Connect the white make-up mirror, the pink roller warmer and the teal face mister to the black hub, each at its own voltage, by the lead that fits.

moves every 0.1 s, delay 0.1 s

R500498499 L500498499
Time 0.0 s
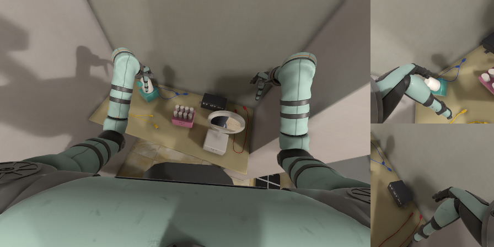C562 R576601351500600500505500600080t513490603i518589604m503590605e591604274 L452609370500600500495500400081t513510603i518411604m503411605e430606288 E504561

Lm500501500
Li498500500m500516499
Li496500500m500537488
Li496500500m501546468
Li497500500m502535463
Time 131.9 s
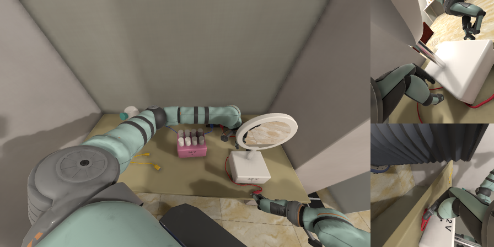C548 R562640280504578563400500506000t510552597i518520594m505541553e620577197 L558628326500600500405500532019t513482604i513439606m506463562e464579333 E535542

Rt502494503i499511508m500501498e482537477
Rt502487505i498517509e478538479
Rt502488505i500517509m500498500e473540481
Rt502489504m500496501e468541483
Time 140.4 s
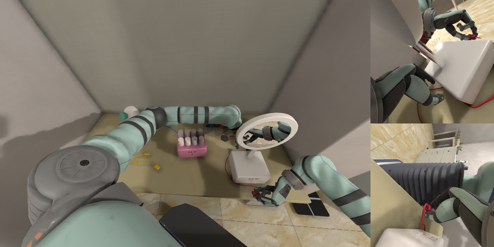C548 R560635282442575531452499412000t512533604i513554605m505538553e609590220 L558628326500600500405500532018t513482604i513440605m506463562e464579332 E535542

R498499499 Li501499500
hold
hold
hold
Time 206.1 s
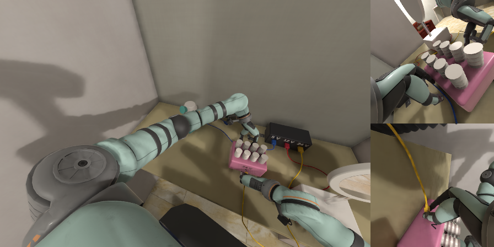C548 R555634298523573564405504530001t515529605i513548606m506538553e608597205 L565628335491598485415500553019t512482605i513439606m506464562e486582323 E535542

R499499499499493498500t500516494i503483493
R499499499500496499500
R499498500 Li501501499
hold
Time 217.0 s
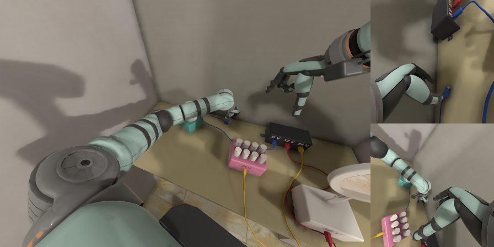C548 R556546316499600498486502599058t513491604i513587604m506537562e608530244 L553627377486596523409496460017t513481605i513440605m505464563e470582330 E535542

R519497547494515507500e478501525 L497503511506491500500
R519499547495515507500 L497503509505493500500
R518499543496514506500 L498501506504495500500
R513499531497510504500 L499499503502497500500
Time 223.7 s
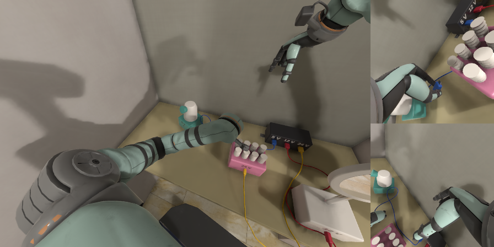C548 R566546342483598488513514598058t513491604i513587604m506537562e592528259 L534615333487599507454500411005t514473604i513448605m506462552e463604314 E535542

B509482544
B511479552
B510480549
B507485537
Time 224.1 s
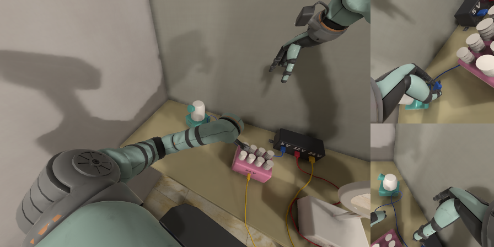C548 R567546342483598488513514598058t513491604i513587604m506537562e592528259 L535615333487599507454500411005t514473603i513448605m506462552e463604315 E535542

B504492520
Lt500487496 B501498512
B500501519
B500502535
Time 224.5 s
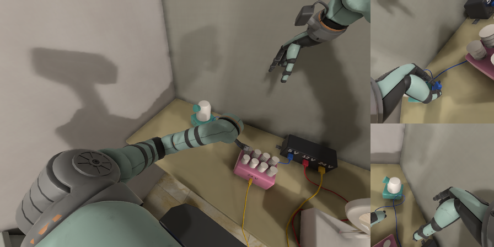C548 R566546342483598488513514598058t513491604i513587604m506537562e590528260 L534615333487599507454500411006t513473604i513448605m506462552e461604314 E535542

B500502549
B501501560
B501501564
B501502564
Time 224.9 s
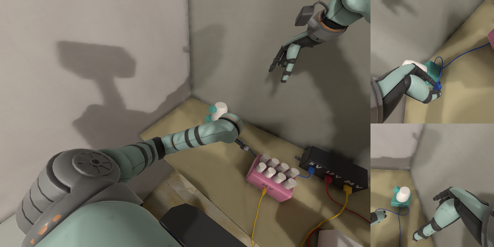C548 R566546342483598488513514598058t513491604i513587604m506537562e592528259 L534615333487599507454500411006t513473604i513448605m506462552e463604315 E535542

B501502559
B501501549
B500501535
B500501518
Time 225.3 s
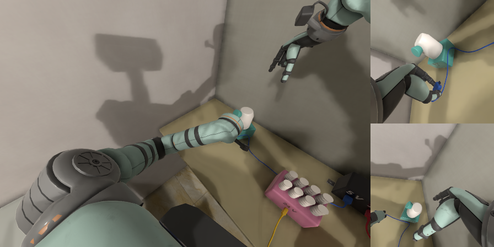C548 R566546342483598488513514598058t513491604i513587604m506537562e592528258 L534615333487599507454500411006t513473604i513448605m506462552e463604314 E535542

hold
hold
hold
hold
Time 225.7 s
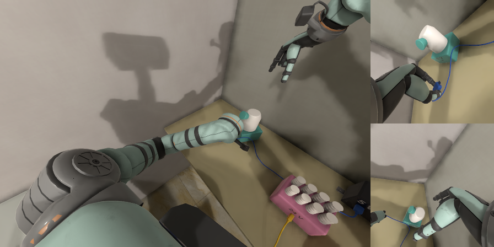C548 R566546342483598488513514598058t513491604i513587604m506537562e591528259 L534615333487599507454500411006t513473604i513448605m506462552e463604315 E535542

hold
R499500499 L499499499
R500506499e500510503 L500505499e501506501
R501514499e503519505 L500514499e502517502
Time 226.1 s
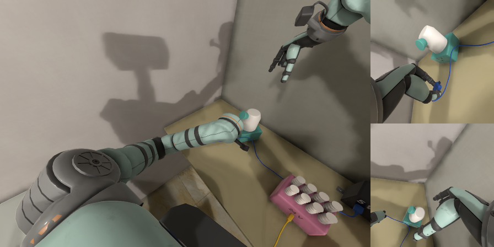C548 R566546342483598488513514598058t513491604i513587604m506537562e592529259 L534615333487599507454500411006t513473604i513448605m506462552e463605315 E535542

R501518500e505524506 L500518499e504525502
R500514499e505519505 L500514500e505523501
R499505497e503510502 L500506499e504514500
Re500502502 L499498497
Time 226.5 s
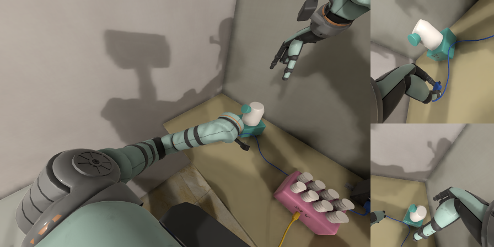C549 R564546339483598488513514598058t513491604i513587604m506537562e592528257 L532614330487599507454500411006t513473604i513448605m506462552e461605311 E535542

R498496496
L499498498
hold
hold
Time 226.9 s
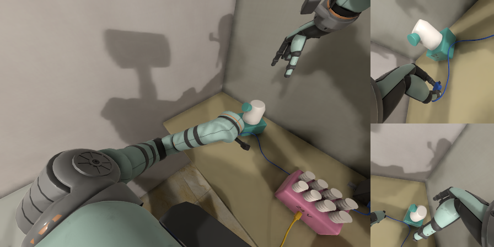C549 R564544338483598489513514598058t513491604i513587604m506537562e592528257 L532613330487599507454500411006t513473604i513448605m506462552e462606311 E535542

L499500504500497501500
L497502509501494502500
L496504516501490504500
L495506522501486506500
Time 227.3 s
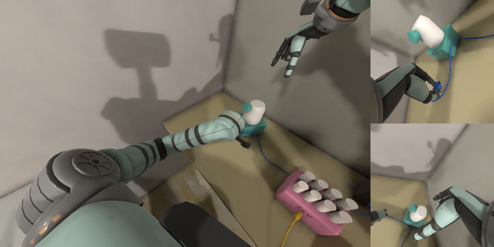C549 R563544339483598488513514598058t513491604i513587604m506537562e592528257 L530614333484599507460500408006t513473604i513448605m506462552e463606310 E535542

L494508525502484507500t501484495i503515494
L494509526502483507500t501481493i503518492
L496514522502484506500t502478491i503522490e511493504
L499519515502485506500t503475489i503524488e510493505
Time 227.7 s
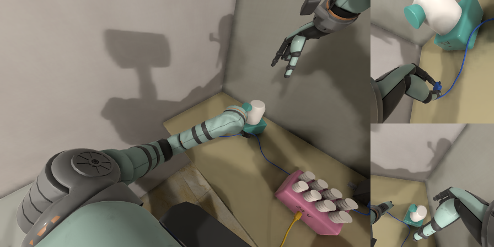C549 R564544339483598488513514598058t513491604i513587604m506537562e592528257 L528618343474597503481498402005t512473604i514449605m506462553e468606309 E535542

L502522507502488505500t504472487i504527486e510495502
L505523499502492503500t505469484i504530483
L504517496501495501500t507470484
L503511497500497501500
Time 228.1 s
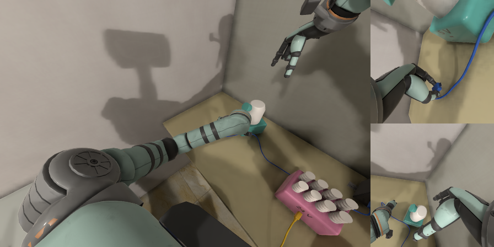C549 R563544338483598488513514598058t513491604i513587604m506537562e592528257 L529628347467594500500500400004t509472603i515449605m506462553e472604309 E535542

L502506498500498501500t510473487i504527486
L501503498t509480492i503521491m500500499
Lt509487496i501513495
Lt506481494i503519493
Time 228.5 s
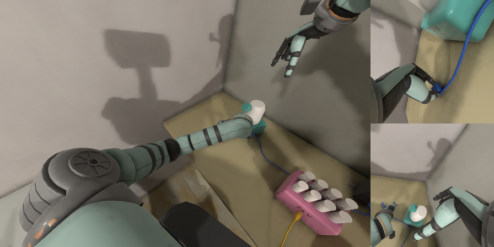C549 R563544338483598488513514598058t513491604i513587604m506537562e592528257 L530632347465594499503500400005t510472603i513449605m506462552e473604308 E535542

Lt505477491i504522490
Lt505474489i505525489m500500501
L499499499t506469485i506529484
L499496499t507467483i506532482
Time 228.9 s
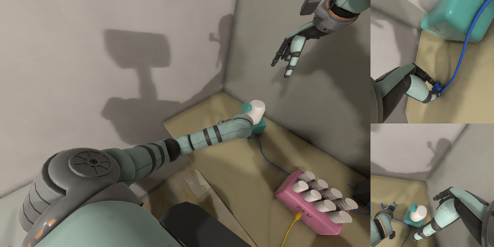C549 R564544339483598488513514598058t513491604i513587604m506537562e592528257 L530632347466594499503500400005t510472604i513449605m506462552e473604308 E535542

L499494499
L498495502t507469485i506529484
L498496505t506476490i504523490m500500499
L498497507t505483494i502515494
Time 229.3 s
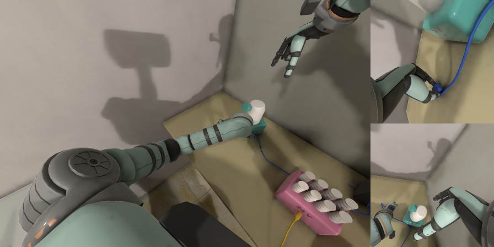C549 R563544338483598488513514598058t513491604i513587604m506537562e592528257 L529631348466594499503500400005t509473604i513450605m506462553e473604309 E535542

L498498506t504485495i502514495
L498498503t504486495i502513495
Lt503486496m500500501
Li503514495
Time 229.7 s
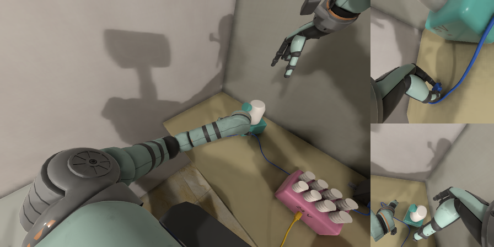C549 R563544338483598488513514598058t513491604i513587604m506537562e592528257 L529631350466594499503500400005t510473604i513449605m506462552e473603310 E535542

Lt502484495i503516494
L500499499500499500500
L500501499500498500500
L499502499501497500500
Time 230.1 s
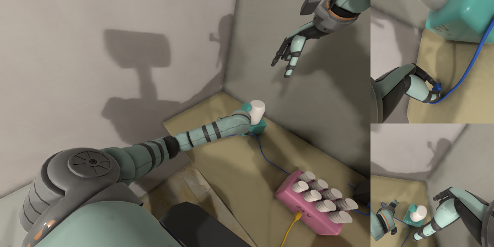C549 R563544338483598488513514598058t513491604i513587604m506537562e592528257 L529631350466594498504500400005t510473604i514449605m506462553e473603310 E535542

L499501499501497500500
L500501499500497500500
hold
Lt504482494i502518493
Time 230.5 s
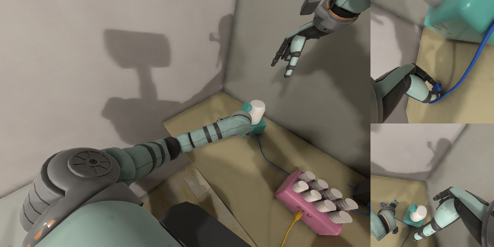C549 R563544338483598488513514598058t513491604i513587604m506537562e592528257 L529632350466594497509500400005t509473604i514449605m506462553e474603309 E535542

L499499499t505479492i503521491
Lt505475490i505524489
Lt504480493i504520492
Lt501493498i501507498
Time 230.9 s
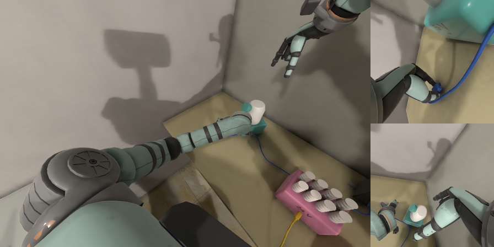C549 R563544339483598488513514598058t513491604i513587604m506537562e592528257 L529632350466594497509500400005t509473604i513449605m506462553e474603309 E535542

Lt500501500i500499500
L499499499500500499500t500501500i500498500
Lt501502500i500498500
Lt501502500i500498500
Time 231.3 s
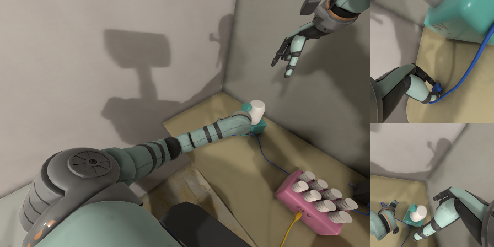C549 R563544338483598488513514598058t513491604i513587604m506537562e592528257 L529632350466594497509500400008t509475604i513448605m506462553e474603309 E535542

L499498499t501506500i500494500m500500501
L499496499t502506500i500491500m500501505
L500493499i500493500
L500488499t502501500i500498500m499500505
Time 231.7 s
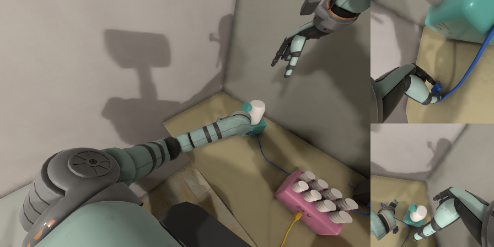C549 R563544338483598488513514598058t513491604i513587604m506537562e592528257 L529632350466594497509500400017t511481604i513441605m506462556e474603309 E535542

L499483498500501500500m499500505e504497500
L499479498499505499500m500501504e500497503
L499477499497509498500t501500500m500500502e496496507
L499481499496513498500m500500501e489494513
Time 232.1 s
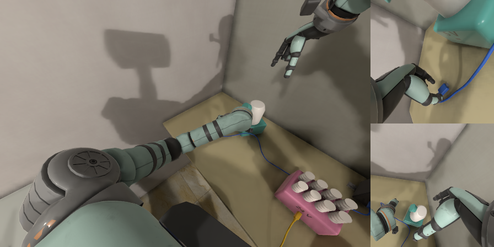C549 R563545339483598488513514598058t513491604i513587604m506537562e592528257 L529624350467595497503498400017t512481604i513440605m505463561e474603310 E535542

L499486499495516497500m500500501
L498490499495517497500
L498492498495518497500
L499493499494517498500
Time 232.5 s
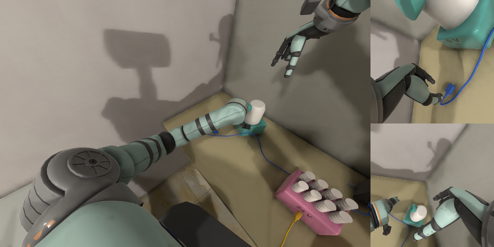C549 R563544338483598488513514598058t513491604i513587604m506537562e592528257 L528619350471596498479492403017t513481604i513440605m505463562e465599316 E535542

L499493499494517498500
L499494499495518498500
L499495499495518499500
L499495498495517500500
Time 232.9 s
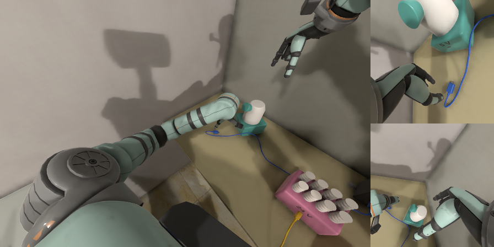C549 R563544338483598488513514598058t513491604i513587604m506537562e592528257 L528617350473596498453485413017t513481604i513440605m505463562e459596321 E535542

L500496498495517500500
L500497499496518500500
L499497499496518501500
L499497499497518501500
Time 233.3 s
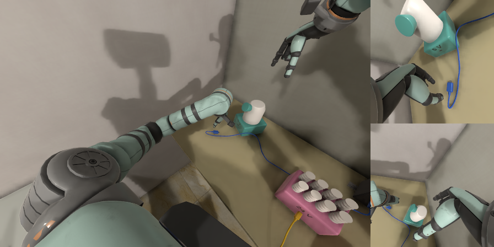C549 R563544338483598488513514598058t513491604i513587604m506537562e592528257 L528616350472596499431479431017t513481604i513440605m505463562e455594323 E535542

L499497499497518501500
L499498498498518501500
L500498498499518501500
L500498498499518501500
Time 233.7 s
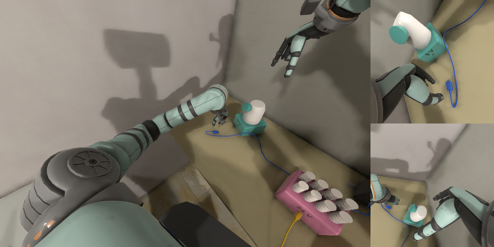C549 R563544338483598488513514598058t513491604i513587604m506537562e592528257 L528616350471596504415476453017t513481604i513440605m505463562e453592324 E535542

L499498498499518501500
L499499498500518501500
L499499498501518501500
L499499498502518501500
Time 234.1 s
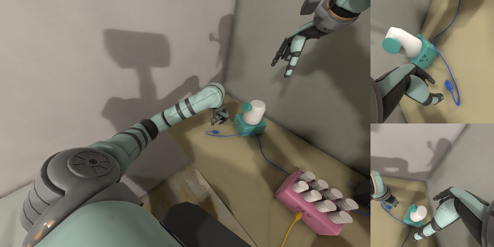C549 R563544338483598488513514598058t513491604i513587604m506537562e592528257 L528616350471595512406474479017t513481604i513440605m505463562e451592324 E535542

L499499498502518500500
L499500498502518499500
L499500498502518499500e499504497
L498500498503518499500
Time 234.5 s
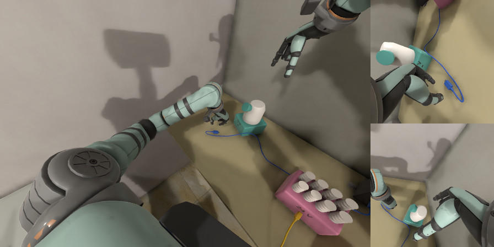C549 R563544338483598488513514598058t513491604i513587604m506537562e592528257 L527617350476595522403475505017t513481604i513440605m505463562e450593324 E535542

L499500498503518498500
L499499498503518497500
L498500498503518497500
L498500498503517497500
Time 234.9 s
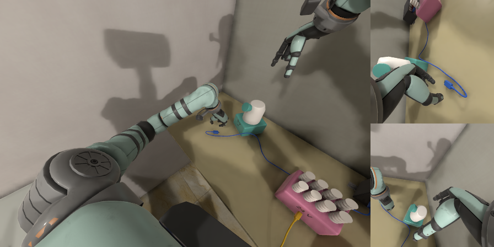C549 R563544338483598488513514598058t513491604i513587604m506537562e592528257 L527617350486594531407477528017t513481604i513440605m505463562e448594323 E535542

L498500498503517496500
L498500498503518495500e498507494
L498500498503518495500
L498500499502517495500
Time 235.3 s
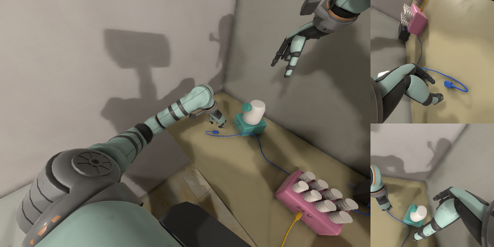C549 R564545339483598488513514598058t513491604i513587604m506537562e592528257 L527618350503593537418481554017t513481604i513440605m505463562e445596320 E535542

L498501499502517494500
L498501499502517494500
L498500499502517494500
L498500499501517493500
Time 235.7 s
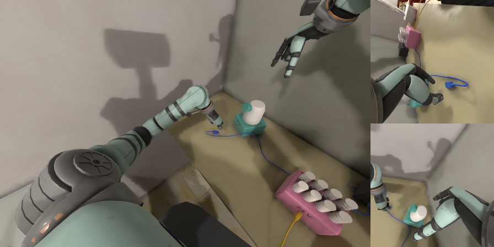C549 R564545339483598488513514598058t513491604i513587604m506537562e592528257 L527619350522590537434486573017t513481604i513440605m505463562e444598319 E535542

L498501499501517493500
L499500500501517493500
L499500500500517493500e507502500
L498500500499517493500
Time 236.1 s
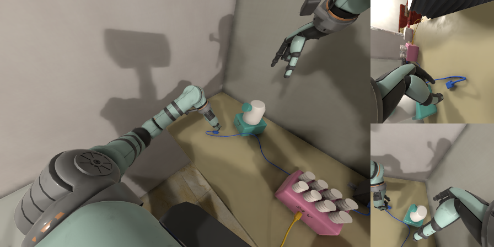C549 R564545339483598488513514598058t513491604i513587604m506537562e592528257 L527620350538587531451491587017t513481604i513440605m505463562e444598319 E535542

L498501500499517494500
L499500500499516494500
L499500499499516493500
L499500500499516493500
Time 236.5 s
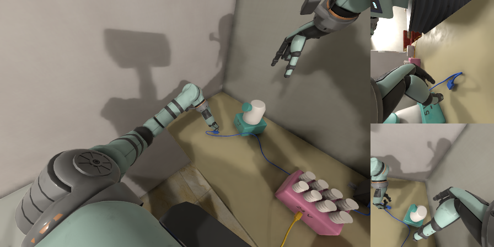C549 R563544338483598488513514598058t513491604i513587604m506537562e592528257 L526620350554583517475496597017t513481604i513440605m505463562e446597320 E535542

L499500500498515494500
L499500500498511496500
L499500500499507498500
L500499499500503499500
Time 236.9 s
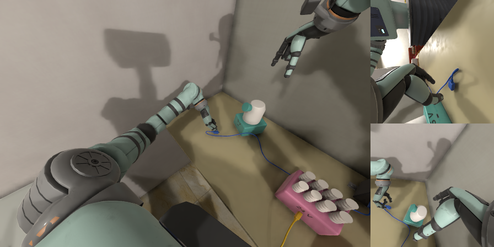C549 R563544338483598488513514598058t513491604i513587604m506537562e592528257 L526621350563577502496500600017t513481604i513440605m505463562e449595322 E535542

hold
hold
L501500498501500503500t500497500i500501500
L502502498501500507500i500502500
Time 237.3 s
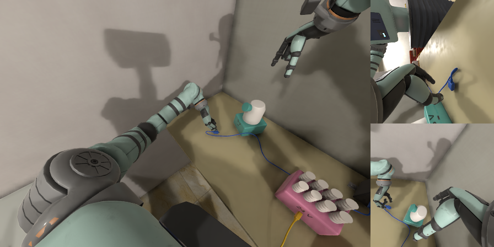C549 R563544338483598488513514598058t513491604i513587604m506537562e592528257 L526621350564577500499501600017t513481604i513440605m505463562e450594322 E535542

L504505498502500512500t501486497i501513497m500500499
L506508498502500516500t500499500i500503500m500500501
L505512498502500516500t501490497i501509498m500500499
L504514498502500513500t499505501i499496501m500500501
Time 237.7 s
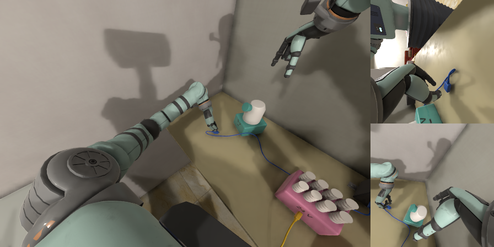C549 R563544338483598488513514598058t513491604i513587604m506537562e592528257 L528624350550586502499498600005t513473603i514448604m505463562e455591324 E535542

L502513498502500508500t500505501i499496501
L501510498
L500506499500500500500t500503501
L500502499
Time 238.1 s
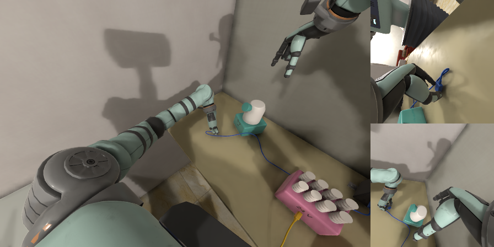C549 R563544338483598488513514598058t513491604i513587604m506537562e592528256 L528631349539592503500496600011t513477604i513444605m505463563e459590324 E535542

hold
L500499498
hold
L500498499
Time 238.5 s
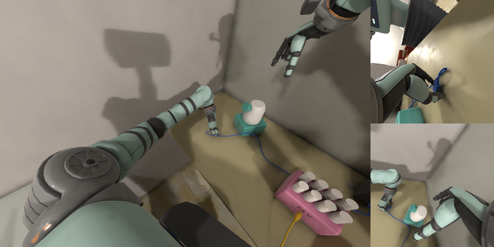C549 R563544338483598488513514598058t513491604i513587604m506537562e592528256 L528632349539592503500497600012t513478605i513444605m505463563e459591324 E535542

hold
Lt500496500i500502500
L500498499500499500500t500494500i500504500
L500497499500498499500t500494500i500504500
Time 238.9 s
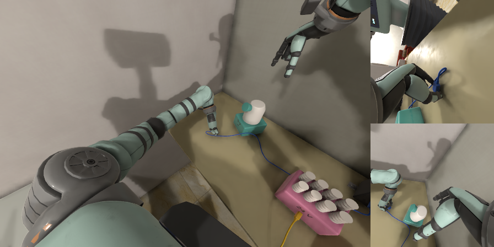C549 R563544338483598488513514598058t513491604i513587604m506537562e592528256 L528632350539592503499497600008t513475605i513445605m505463563e459591324 E535542

Lt500495500i500504500
Lt500497499i500503499
Lt501492497i502508497m500500498
Lt501486495i502513496m500500497
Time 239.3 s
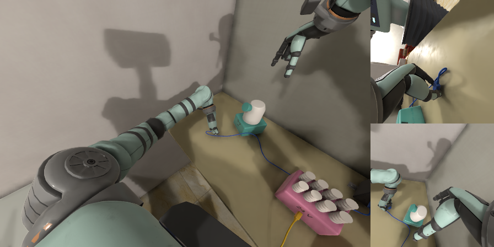C549 R563544338483598488513514598058t513491604i513587604m506537562e592528257 L528632350540592504498497600006t513473605i513447605m505463562e459591324 E535542

Lt501485495i502513496
Li502513496m500500497
Li502514495
Lm500500497
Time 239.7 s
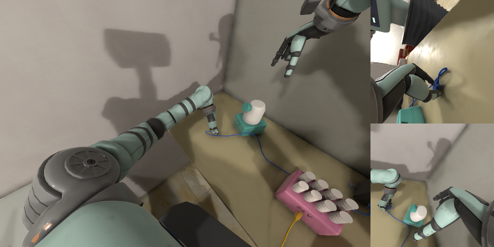C549 R563544338483598488513514598058t513491604i513587604m506537562e592528256 L528632350540592504498497600004t513472604i513447605m505463559e459591324 E535542

R500499498 Lt502483493i503517493
R504503499 L500497499t504472487i505527487m500500497
R509509499 L500496499500500499500t505468483i507531483
R516517500500501501500 L500496499t505468483i506531483m500500498
